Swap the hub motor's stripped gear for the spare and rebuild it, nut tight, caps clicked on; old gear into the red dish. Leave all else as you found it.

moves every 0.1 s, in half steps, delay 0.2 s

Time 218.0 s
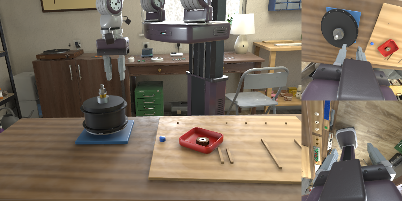C519 R455546573500600500456500590094e474424587 L473554457500600501600500490034e506444488

L552526480498464499500
L550528478498462499500
L549530480500462500500
L548532482500464500500
L547534481498464499500
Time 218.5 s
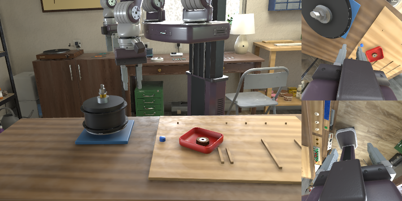C519 R455546573500600500456500590094e474424587 L486561451499600501597500525034e512446482

L546536482498464499500
L543538483498464499500
L540542483498462499500
L538544487500462500500
L535546487500464500500
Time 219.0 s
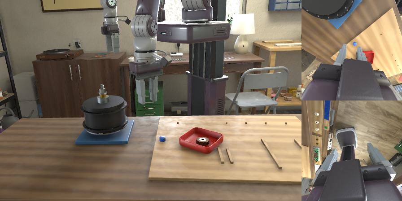C519 R455546573500600500456500590094e474424587 L498571445499600501583500556034e516452475

L529550488498464499500
L526552491498462499500
L522554493498462499500
L516554494498464499500
L511546498498470499500
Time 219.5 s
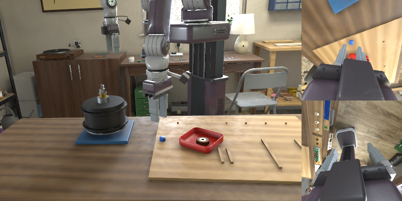C519 R455546573500600500456500590094e474424587 L506585441499600501558500581034e519463468

L506532502497478501500
L502516504
hold
L501498503500500500500
hold
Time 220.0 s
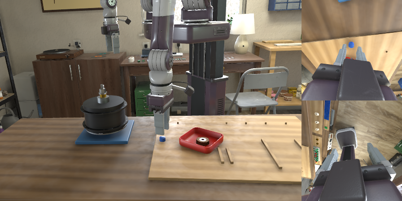C519 R455546573500600500456500590094e474424587 L508595441500600500541500591034e520473465

hold
L500514500
L500532500
L501534503
L499524502
L501512503
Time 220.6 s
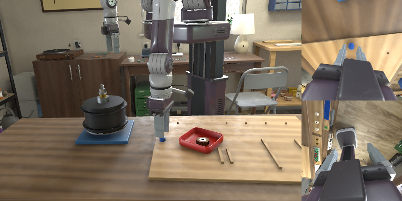C519 R455546573500600500456500590094e474424587 L508598441500600500541500591034e519476464

hold
hold
L502496501500500500467
hold
L499498502
